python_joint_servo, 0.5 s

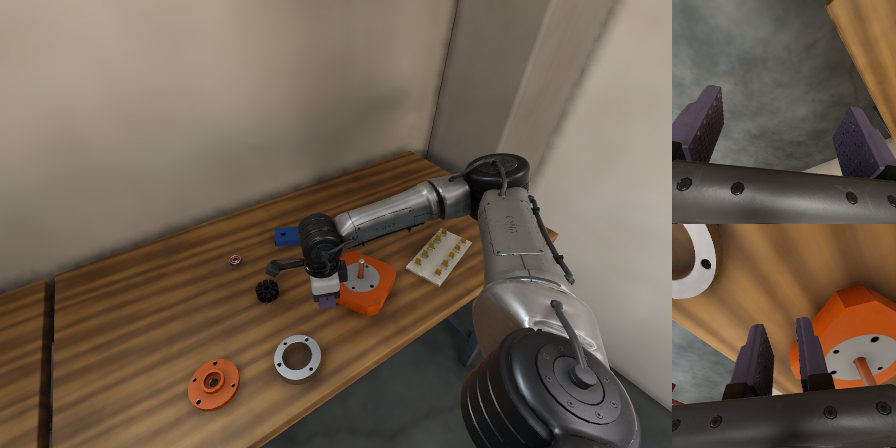R joints 98 96 -114 124 -100 79 4, 315 -490 948, -4 -3 -100, 41 -91 1, 23. L joints 101 27 -86 97 101 -98 71, 517 82 1158, 0 0 -100, 0 -100 0, 94. Torso joints 358. Base. Head -75 40. Camera 182 -82 1517, 20 -74 -65, -97 -26 0
right.servo_j([1.707, 1.678, -1.997, 2.156, -1.751, 1.385, 0.076])
right.gripper.move(0.023)
left.servo_j([1.757, 0.469, -1.501, 1.684, 1.755, -1.704, 1.234])
left.gripper.move(0.094)
torso.move(0.358)
base.move(0.000, 0.000, 0.000)
head.move(-1.308, 0.702)

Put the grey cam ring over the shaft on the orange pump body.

right.servo_j([1.625, 1.451, -2.038, 2.185, -1.814, 1.238, 0.553])
right.gripper.move(0.038)
left.servo_j([1.754, 0.469, -1.501, 1.686, 1.753, -1.702, 1.235])
torso.move(0.359)
